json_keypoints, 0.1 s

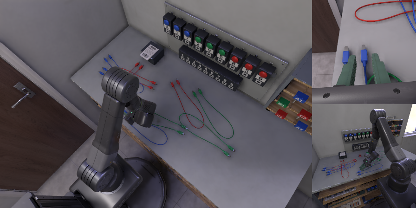R 384 210 51, -4 81 -59, 100 5 0, 26. Base. Camera 229 -345 1145, 25 37 -90, 66 -74 -12
{"arm": {"points": [389.1, 113.3, 122.2, 361.1, 208.8, 51.4, 407.1, 211.0, 51.2]}, "base": [0.0, 0.0, 0.000]}

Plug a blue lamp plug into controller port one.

{"arm": {"points": [386.8, 136.6, 102.0, 359.0, 232.2, 31.2, 405.0, 234.4, 31.1]}, "base": [-0.1, 0.1, 0.000]}
